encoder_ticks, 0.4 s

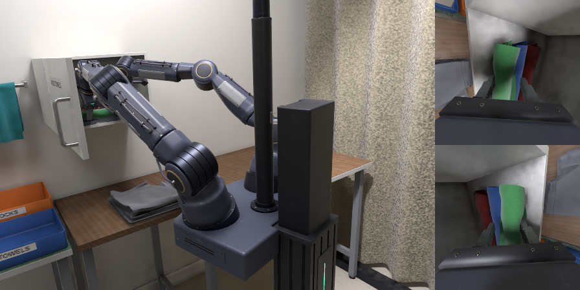R joints -26 60 14 34 -59 70 -40, 727 -3 439, 63 -15 -76, -74 18 -65, 56. L joints -5 49 20 43 -38 55 -84, 757 130 441, 64 -14 -76, 74 -17 65, 56. Torso joints 591. Base. Camera -556 752 665, 66 -70 -28, -74 -67 -6
1751,2729,2205,2432,1380,2847,1588,56,1989,2608,2278,2533,1613,2679,1089,56,591,0,0,2048

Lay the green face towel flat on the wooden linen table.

1737,2676,2191,2523,1357,2820,1644,56,2000,2543,2274,2634,1606,2617,1122,56,591,0,0,2048
